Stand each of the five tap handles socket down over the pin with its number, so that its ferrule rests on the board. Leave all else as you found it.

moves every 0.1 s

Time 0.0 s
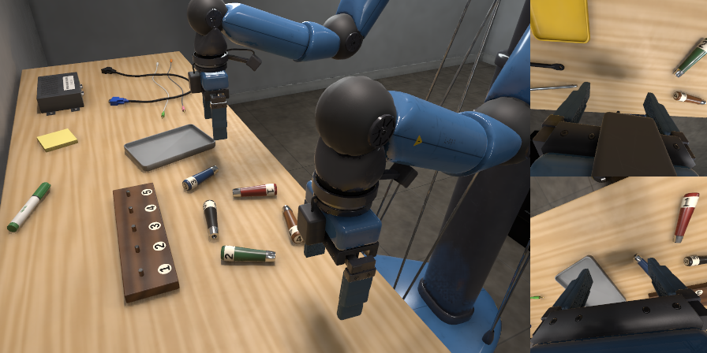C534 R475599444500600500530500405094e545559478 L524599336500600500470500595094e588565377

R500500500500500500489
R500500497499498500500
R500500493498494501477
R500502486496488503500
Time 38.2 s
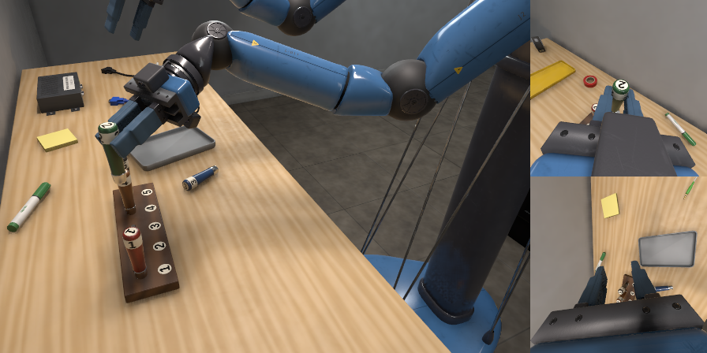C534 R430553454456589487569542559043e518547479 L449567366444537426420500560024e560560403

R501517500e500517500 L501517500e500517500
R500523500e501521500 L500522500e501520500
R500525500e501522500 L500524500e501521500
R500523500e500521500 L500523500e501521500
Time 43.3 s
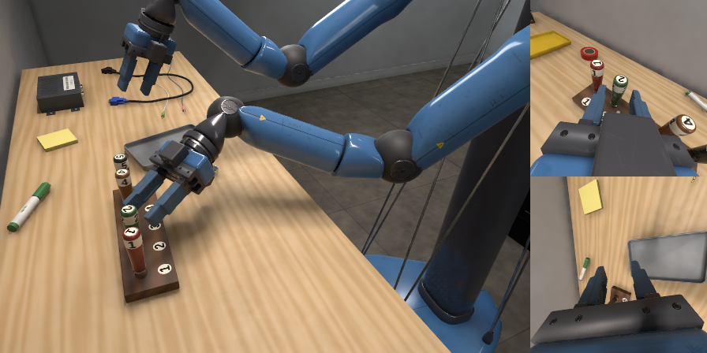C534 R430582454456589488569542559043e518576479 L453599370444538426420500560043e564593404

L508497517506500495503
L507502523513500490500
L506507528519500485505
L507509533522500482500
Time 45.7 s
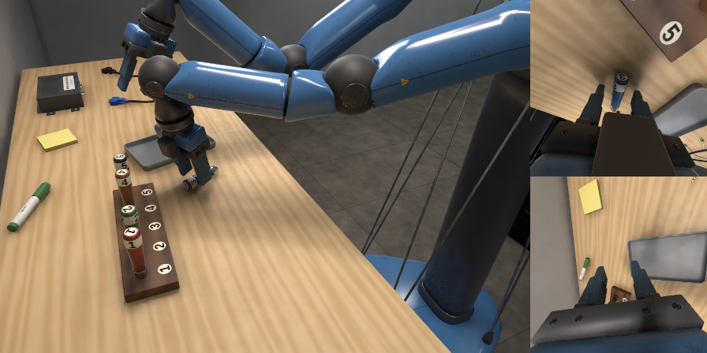C534 R430582454456589488569542559043e518576479 L466618422514597518421500561048e538559404

L500510500
L500504500
hold
hold
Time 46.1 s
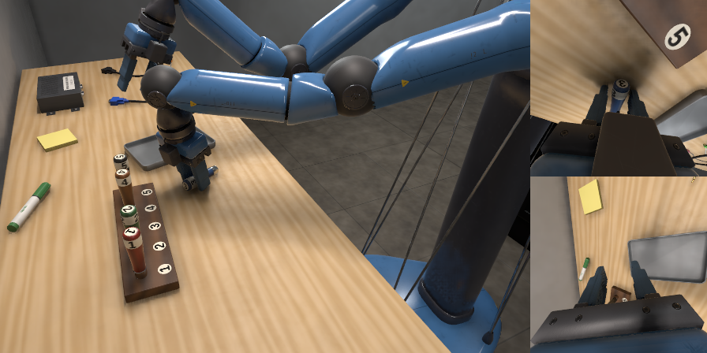C534 R430582454456589488569542559043e518576479 L466621422513598518421500561037e538559404

L500499500500500500464
hold
hold
hold
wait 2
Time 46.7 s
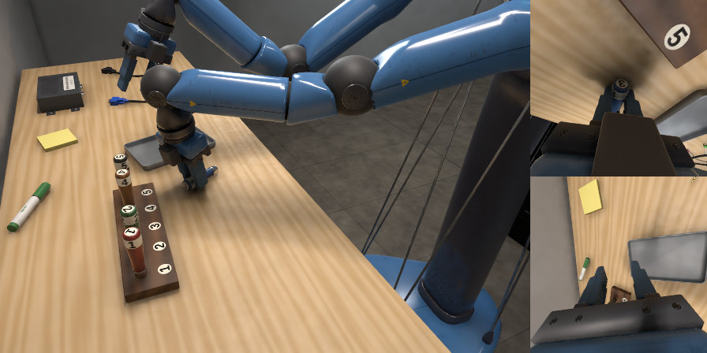C534 R430582454456589488569542559043e518576479 L466620422513598518421500561023e538559404

L500496499499500501500
L499492497498501503500
L497489492495502507500
L495486486491504511500
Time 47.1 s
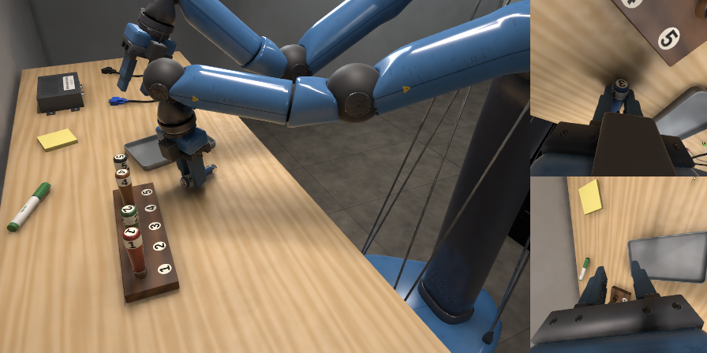C534 R430582454456589487569542559043e518576479 L465617420508599514422498563023e540564405

L493484480487506516500
L491484476484506520500
L490484473483507523500
L489484472482508524500
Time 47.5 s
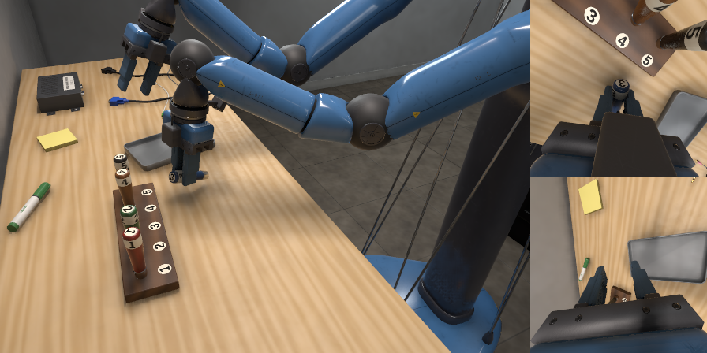C534 R430582454456589487569542559043e518576479 L461610410479597492430491571023e549578405

L488485471481507524500
L487485471481507524500
L486485472481508524500
L486485473481508524500
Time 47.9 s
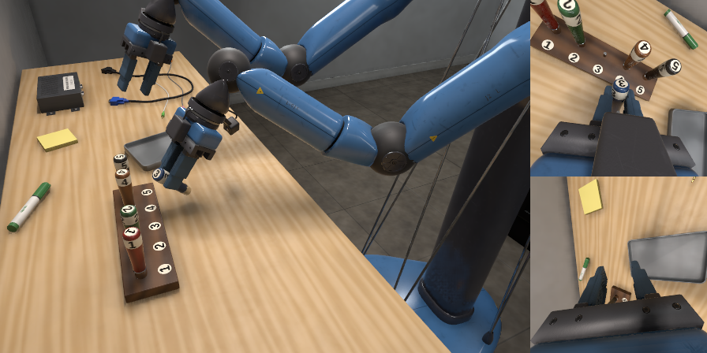C534 R430582454456589487569542559043e518576479 L456604397445578471443490582023e561590405

L486486473482507524500
L486487474483507523500
L486489476484507521500
L486491478486506519500
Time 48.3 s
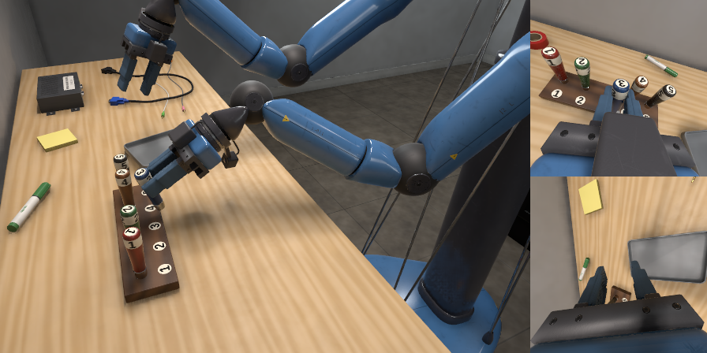C534 R430582454456589487569542559043e518576479 L450598386420546462455495589023e572599401

L487494483489505515500
L488497487492504511500
L491500491495502506500
L493501494498501503500
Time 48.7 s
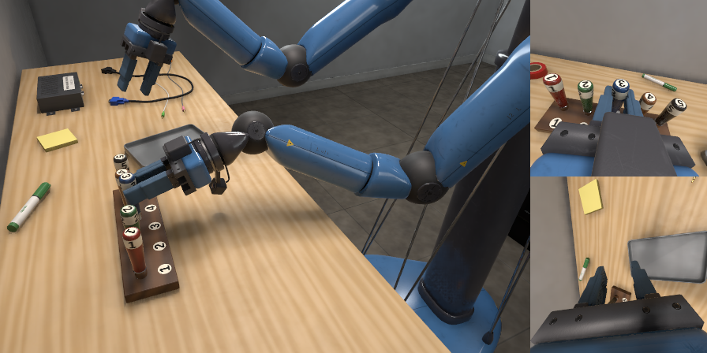C534 R430582454456589488569542559043e518576479 L445596379412527462460500592023e574600399

L496500498
hold
hold
L500501500
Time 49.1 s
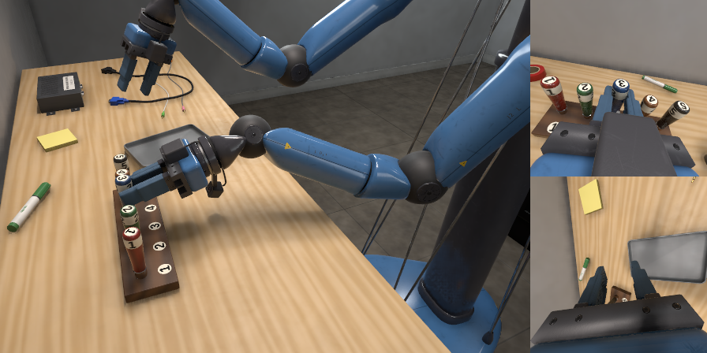C534 R430582454456589488569542559043e518576479 L444596379411526462461500592023e574600399

L500503500
L501504499
L501504499
L500504500
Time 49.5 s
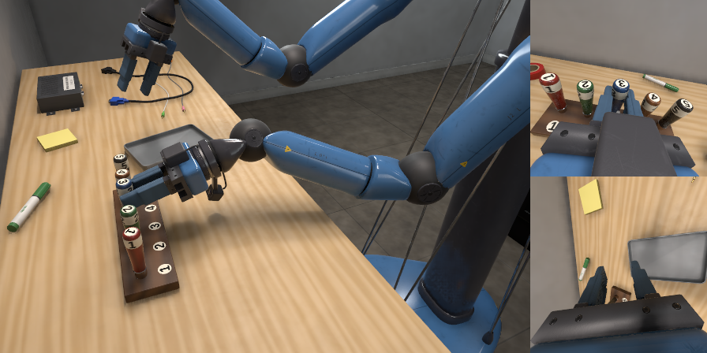C534 R430582454456589488569542559043e518576479 L444598379411526462461500592023e574600398

L500503500
L500502501
L501502500
L501502500
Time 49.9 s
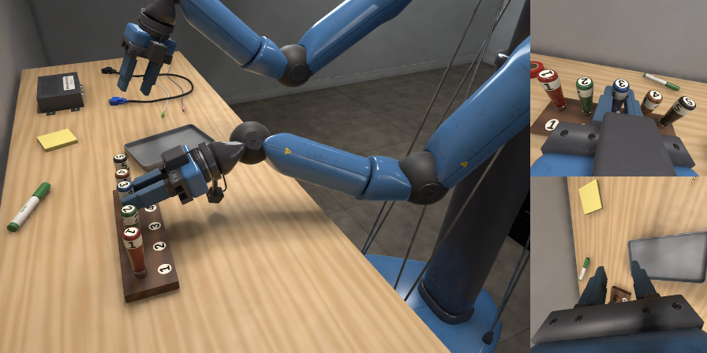C534 R430582454456589488569542559043e518576479 L444600379411526462461500592023e574600398

L500502500
L500502500
L500501500
L501502500
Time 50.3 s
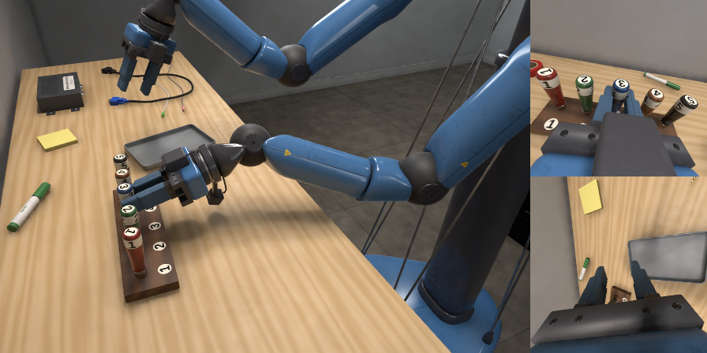C534 R430582454456589488569542559043e518576479 L444601379411526462461500592023e575600398

L501503500
L500503500
L500503500
hold
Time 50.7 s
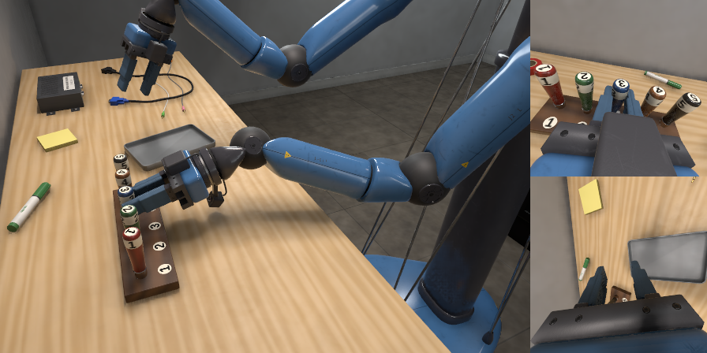C534 R430582454456589488569542559043e518576479 L444602379411526462461500592023e575601398

hold
L500501500500500500519
hold
hold
hold
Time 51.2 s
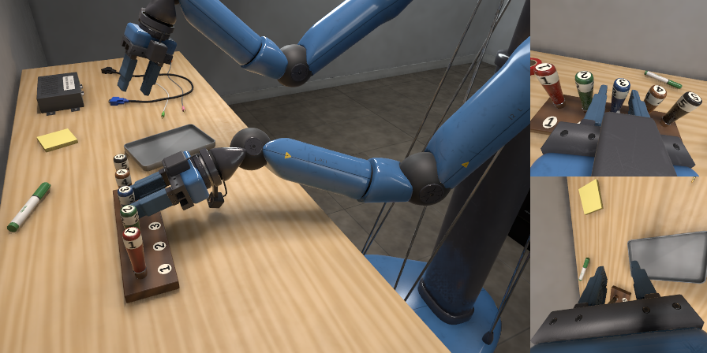C534 R430582454456589488569542559043e518576479 L444602379411526462461500592042e575601398

hold
hold
L501498501
L505496502
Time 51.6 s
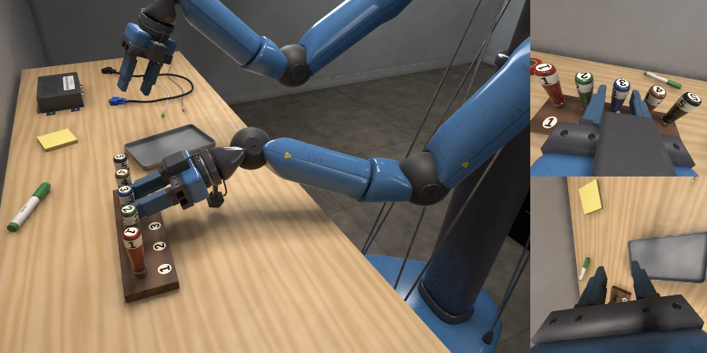C534 R430582454456589488569542559043e518576479 L444602379411526462461500592042e575601398

L509494503
L511492504
L511490505
L514483506
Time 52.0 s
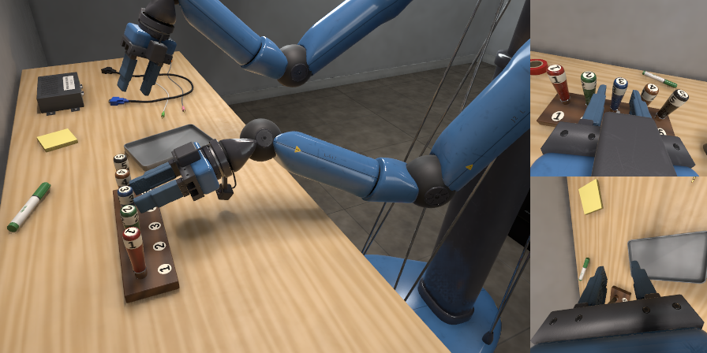C534 R430582454456589488569542559043e518576479 L449598381411526462461500592042e578603399

L518476507
L519474507
L516475507
L511480505
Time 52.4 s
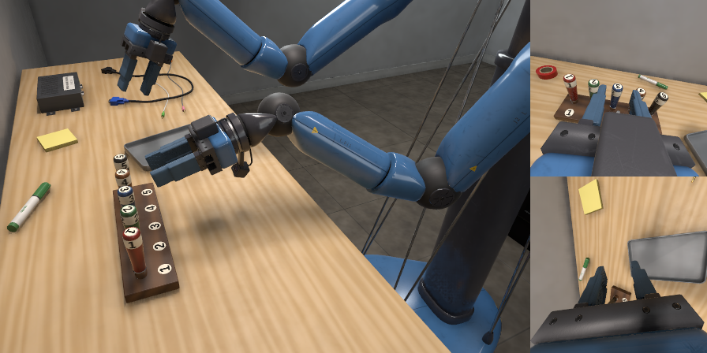C534 R430582454456589487569542559043e518576479 L457587384411526462461500592042e581604400

L507487503
L503493501
hold
hold
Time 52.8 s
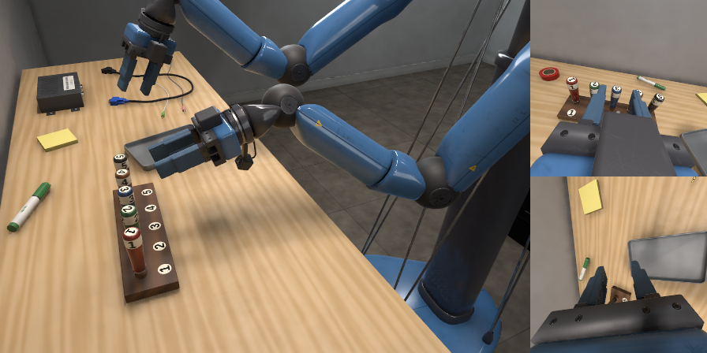C534 R430582454456589488569542559043e518576479 L458585384411526462461500592042e582604400

hold
hold
hold
hold
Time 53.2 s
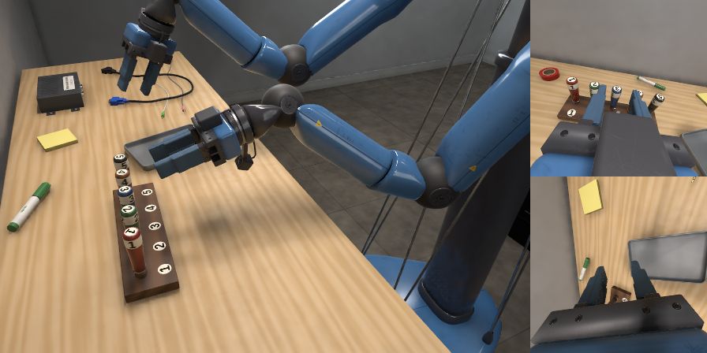C534 R430582454456589488569542559043e518576479 L458585384411526462461500592042e582604400

hold
hold
hold
hold
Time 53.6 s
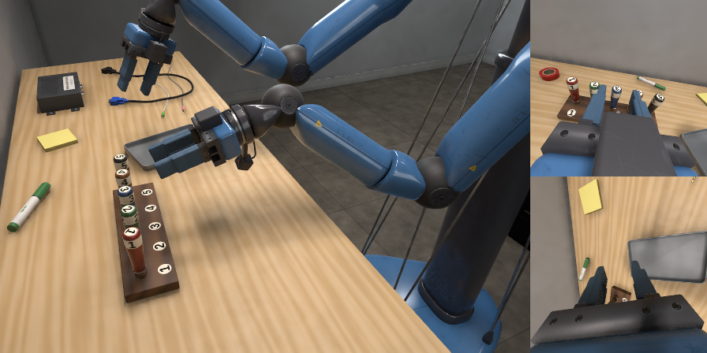C534 R430582454456589488569542559043e518576479 L458585384411526462461500592042e582604400

done
